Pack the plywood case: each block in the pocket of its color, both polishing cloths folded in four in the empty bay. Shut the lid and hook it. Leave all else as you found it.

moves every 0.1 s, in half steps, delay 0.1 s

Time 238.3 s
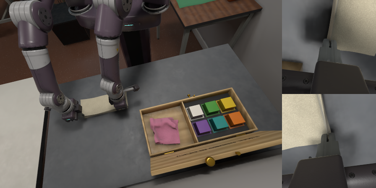C562 R405673306500600501518501402002e409566354 L462672317501600501481499598002e477557351

R502498494 L502498494
R503476499 L501476498
R501458503500500500503 L500458500500498500500
R493440517500502500500 L493450503500488500500
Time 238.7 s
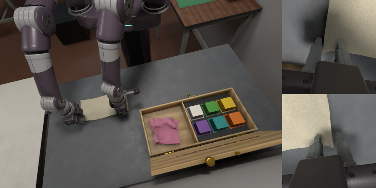C562 R405670304499600500519500402031e410563355 L463670315500600500480500598028e478553352

R485428536500504500507 L484452506500476500503
R474438562500508500500 L477468506500468500500
R465456583503510499504 L474486509500464500500
R461462592503510499500 L474496509500462500500
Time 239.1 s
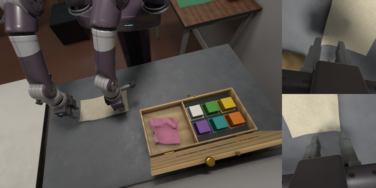C562 R401658314500600499514499401042e406546362 L459662316500600500462500592031e476548354

R461464595503510499500 L475498507500464500503
R461464595503510499500 L477500508500464500500
R462466593502510501500 L476500510500464500500
R461466595502510501500 L476500510499462502500
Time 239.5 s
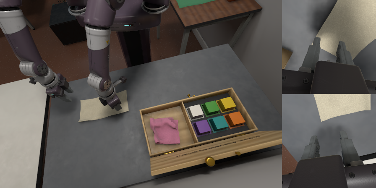C562 R392650333500600499507499400042e400532373 L453662318501600501437500578034e472549355

R461464595503510499500 L476500510499462502503
R462464593503510499500 L476500510500464500500
R462466593502510501500 L474498509500464500500
R465466590502510501500 L474498509499464502500
